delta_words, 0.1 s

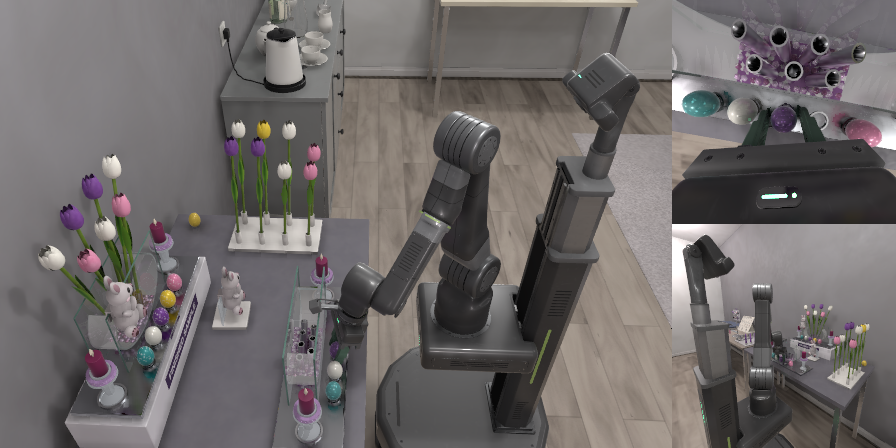R -14 1081 822, -26 96 -5, -20 -1 98, 43. Base. Camera 1123, -1 64 77, 100 1 0

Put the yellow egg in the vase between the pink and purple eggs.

R up 3 near 1 tipaway 0 B500500500
